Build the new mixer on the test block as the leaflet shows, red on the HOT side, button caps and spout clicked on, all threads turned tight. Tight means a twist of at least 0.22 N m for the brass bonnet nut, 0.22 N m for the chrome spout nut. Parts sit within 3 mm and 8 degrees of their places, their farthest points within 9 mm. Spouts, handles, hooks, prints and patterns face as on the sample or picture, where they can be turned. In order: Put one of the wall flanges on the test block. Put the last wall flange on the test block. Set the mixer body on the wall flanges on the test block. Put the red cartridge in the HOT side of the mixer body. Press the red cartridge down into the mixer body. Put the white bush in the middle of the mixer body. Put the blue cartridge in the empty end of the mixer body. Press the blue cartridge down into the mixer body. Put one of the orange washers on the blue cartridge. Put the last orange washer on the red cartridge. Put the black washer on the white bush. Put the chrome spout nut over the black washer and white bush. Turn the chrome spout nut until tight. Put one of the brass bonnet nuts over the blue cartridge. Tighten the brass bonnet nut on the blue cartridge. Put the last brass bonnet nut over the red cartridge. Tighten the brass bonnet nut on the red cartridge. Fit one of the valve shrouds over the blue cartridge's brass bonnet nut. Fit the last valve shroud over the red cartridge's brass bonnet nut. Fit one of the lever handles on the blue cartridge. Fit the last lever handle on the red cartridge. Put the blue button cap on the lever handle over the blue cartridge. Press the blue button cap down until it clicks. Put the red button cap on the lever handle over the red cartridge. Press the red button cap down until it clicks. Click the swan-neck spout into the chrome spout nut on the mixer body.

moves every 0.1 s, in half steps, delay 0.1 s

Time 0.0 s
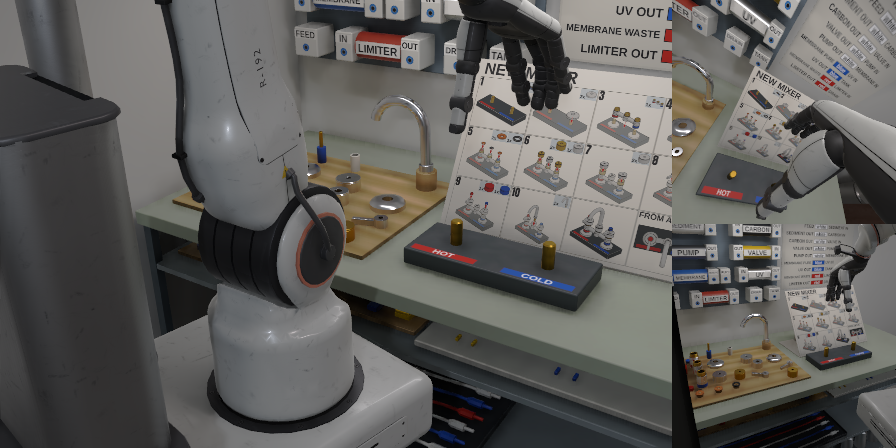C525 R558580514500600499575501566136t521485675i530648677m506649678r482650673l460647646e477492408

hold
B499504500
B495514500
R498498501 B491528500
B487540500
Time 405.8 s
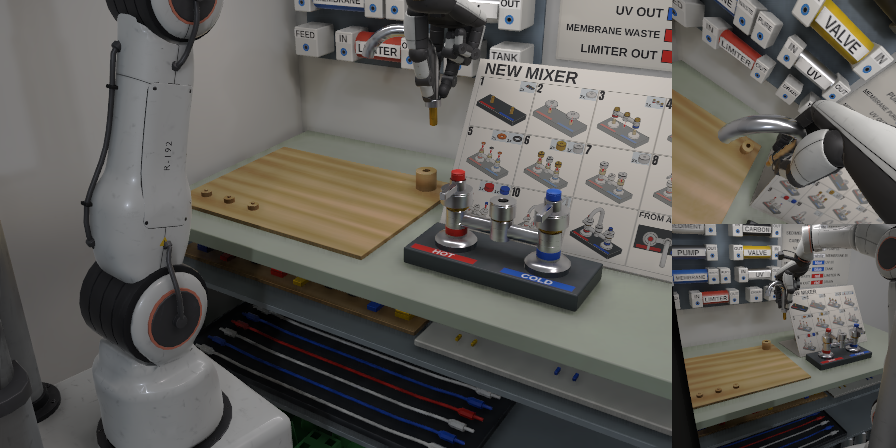C525 R542586562500600500553501585010t521550676i535582678m509580677r486561580l469560572e457525458

R507498429499464503500
R509498433499466503500
R513500433499466503500
R516502434499464503500t503517495i497488496
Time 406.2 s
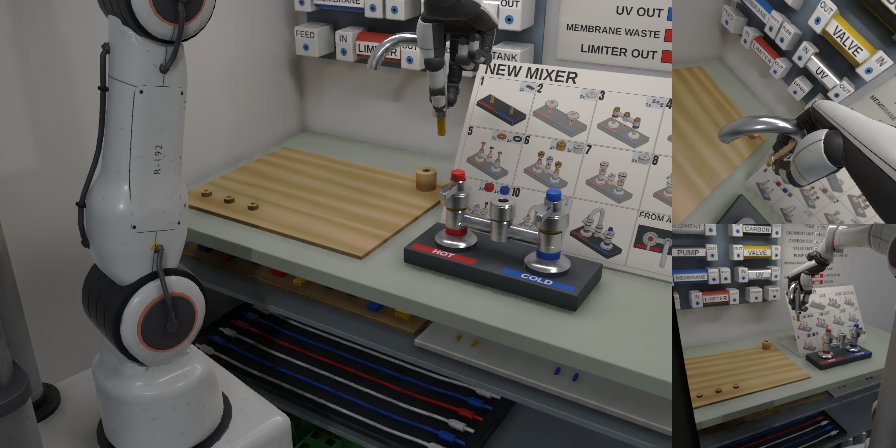C525 R545586547499600500528500596010t521550676i535582678m509580677r486561580l469560572e457524454

R518502433499464503500
R521500434499466503500
R523500435497466504500
R524500437497466504500
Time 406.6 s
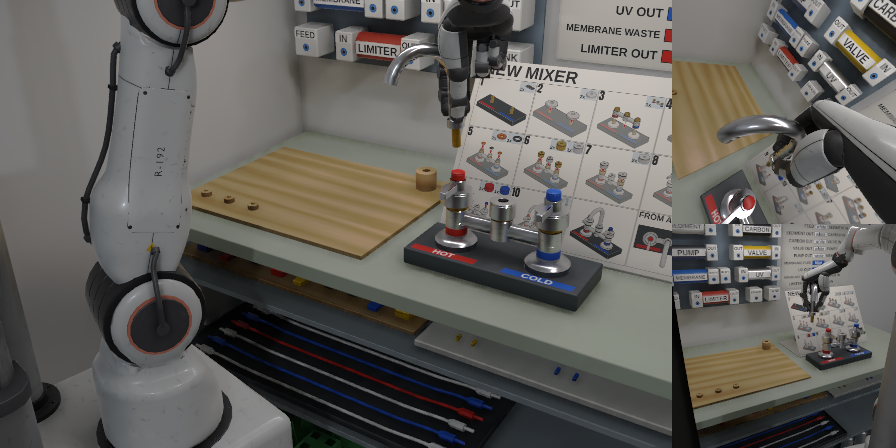C525 R549585533499600501501499600010t521549676i535581679m509580677r486561580l469560572e462525453

R527502437497464504500
R530502438497464504500
R531504437497466504500
R531506437496466504500
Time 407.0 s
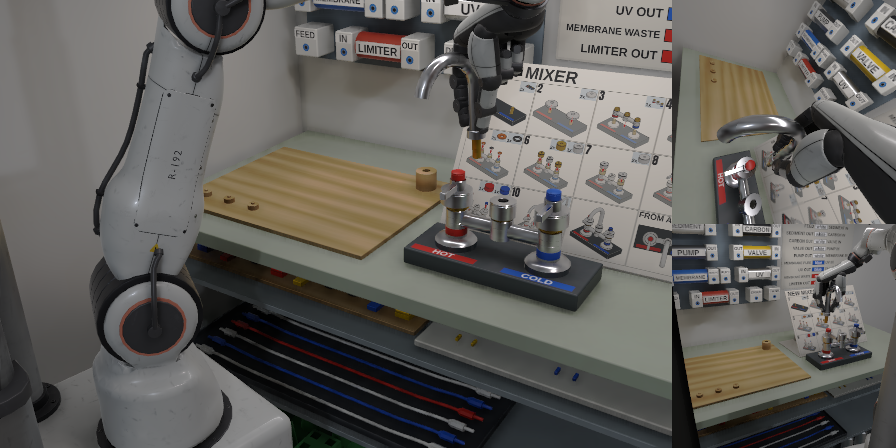C525 R555585520498600501475499597010t521549676i535581679m509580677r486561580l469560572e472528454

R530508440496466504500
R526514449497472504500
R520518459496478502500
R513518471495484503500
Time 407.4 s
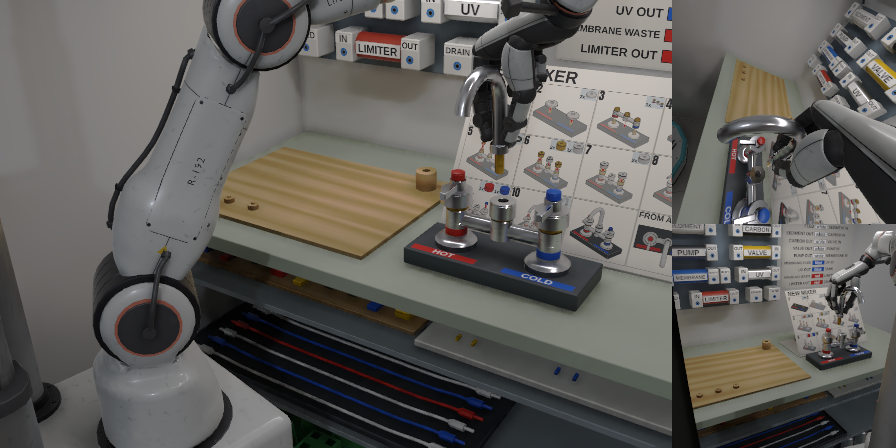C525 R561588509498600500454499589010t521549676i535581679m509580677r486561580l469560572e483533455

R506516486
R502512495496498502500
R498506496
hold
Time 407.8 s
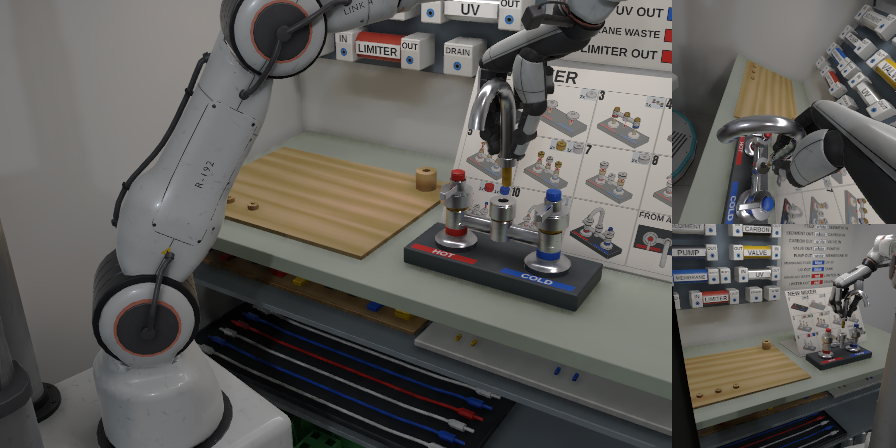C525 R562591507497600499451499587010t521549676i535581679m509580677r486561580l469560572e486534455

hold
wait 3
R496498500
hold
R497498499
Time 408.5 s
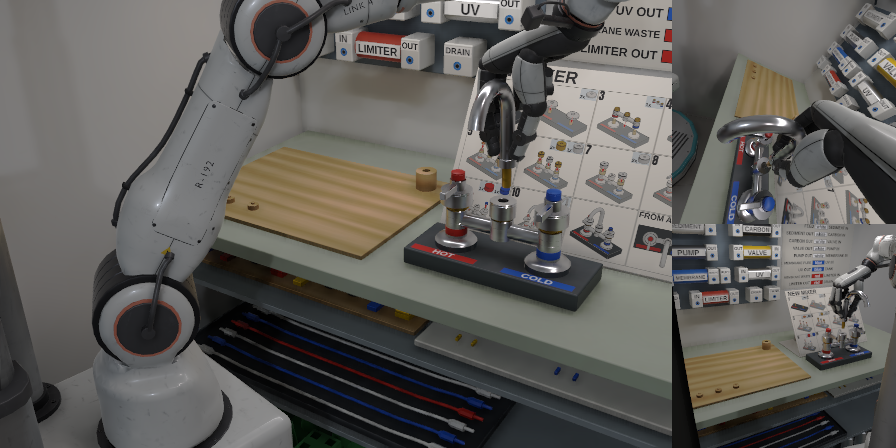C525 R562591507497600498451500587010t521549676i535581679m509580677r486561580l469560572e485534455

Ri497487495m500495498
hold
R497500499
R497508499499500503500
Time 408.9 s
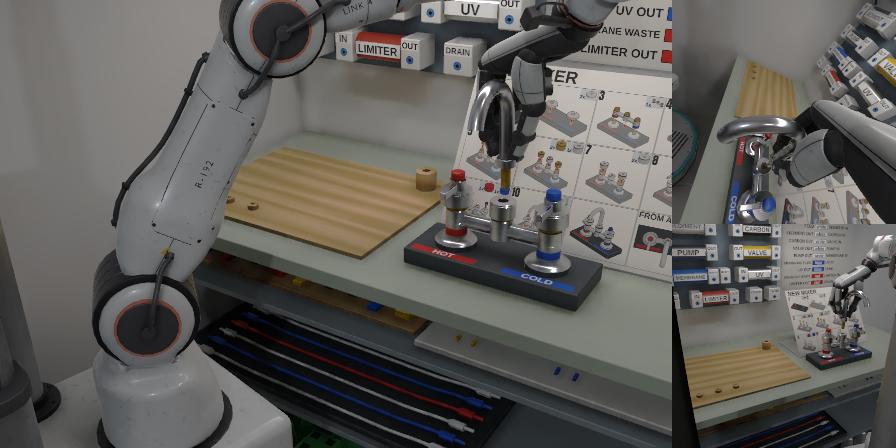C525 R562591507497600498451500587010t521549676i535581678m509580677r486561580l469560572e485534455

R499516498
R499522498
R497522499498500501500
R497520499
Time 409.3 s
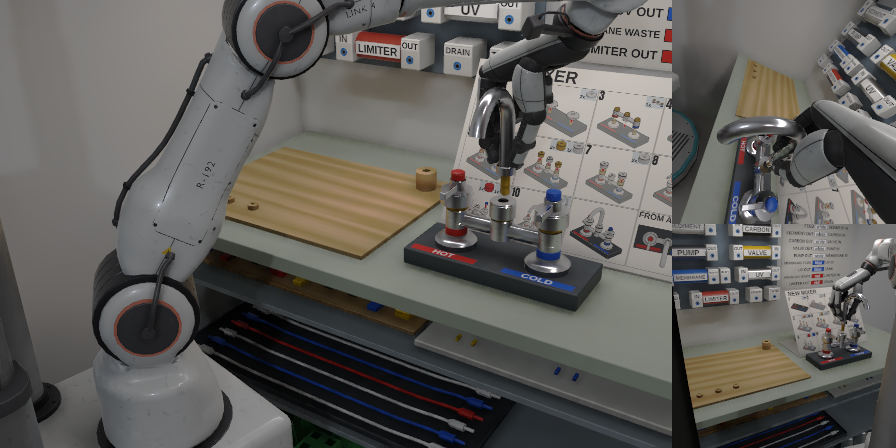C525 R562595507495600498451500587010t521549676i535581678m509580677r486561580l469560572e486535455

R499518498
R497514499
R497510499
R499504498
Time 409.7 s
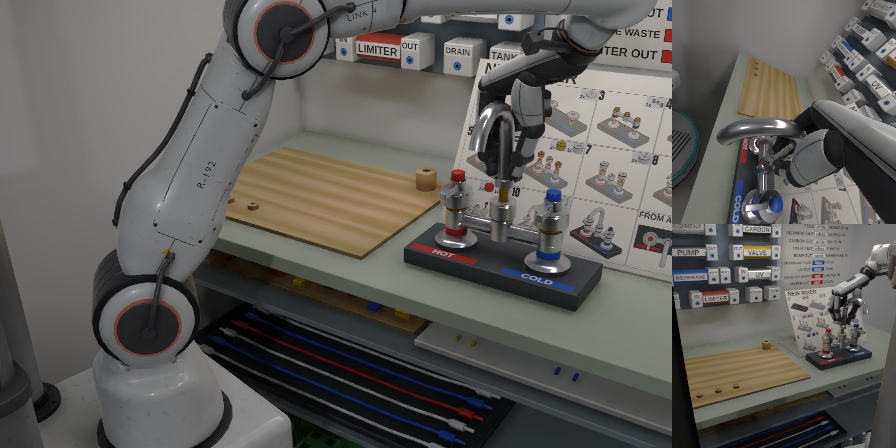C525 R562599507495600497451500587010t521549676i535581678m509580677r486561580l469560572e486535455

R499500498
hold
hold
R497498499500504500500
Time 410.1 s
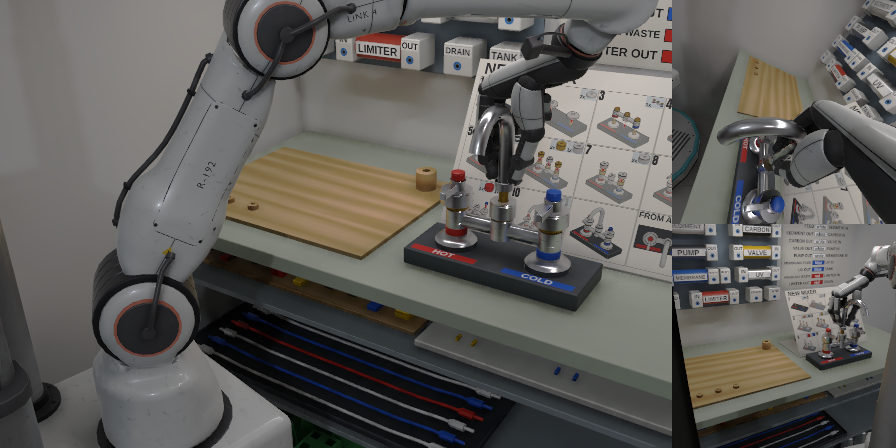C525 R562600507495600497451500587010t521549676i535581678m509580677r486561580l469560572e486535455

R497498499500508500500t504518494m500496498
R499498498500506500500
R499498498500504500500
hold
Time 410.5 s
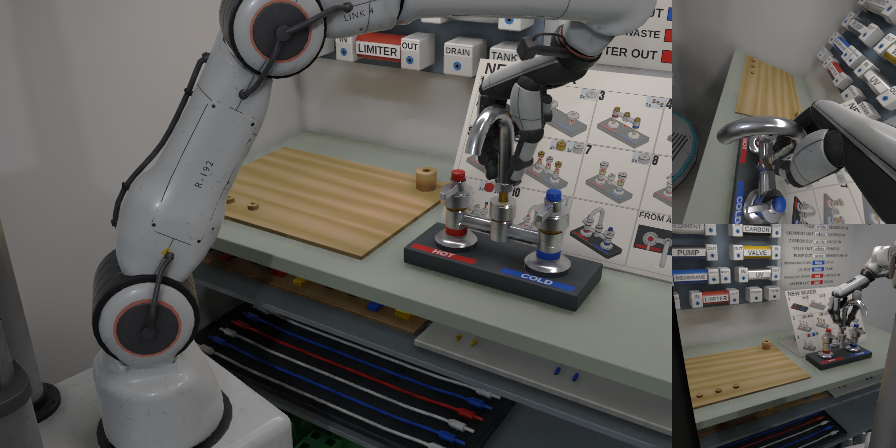C525 R562600507494600497455500589010t521549676i535581678m509580677r486561580l469560572e485534455

R497496499
hold
hold
R497508499
R497520499
